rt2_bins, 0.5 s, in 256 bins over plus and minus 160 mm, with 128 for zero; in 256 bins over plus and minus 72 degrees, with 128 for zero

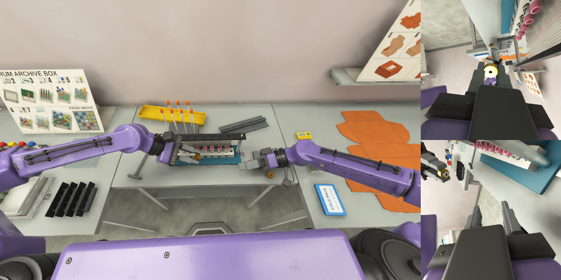R 362 -143 98, 2 89 -46, 45 -42 -79, 41. L 373 37 169, -3 -81 -58, 93 -24 29, 25. Base. Head -3 56. Camera 121 -3 648, 56 -3 -83, -5 -100 0

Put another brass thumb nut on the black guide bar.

0 126 106 123 100 110 146 144 137 153 150 162 119 115 213 128 128 128 128 128
